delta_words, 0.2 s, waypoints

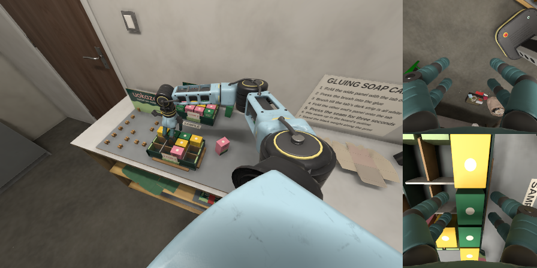R -136 519 437, -1 100 1, 30 -1 95, 59, tips 19 -38 131, 19 38 131, -19 38 131, -19 -38 131. L -522 374 -114, 1 100 1, 100 -1 10, 58, tips 18 37 131, 19 -37 131, -19 -37 131, -19 37 131. Base. Head -46 50. Camera 613, 0 77 64, 100 0 0

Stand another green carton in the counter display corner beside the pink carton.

R up 3 near 1 open 1t500499501i500500500m500501500r500499500 L right 0 open 1t500500500i500500500m500499500r500500500 B500500500 E500500
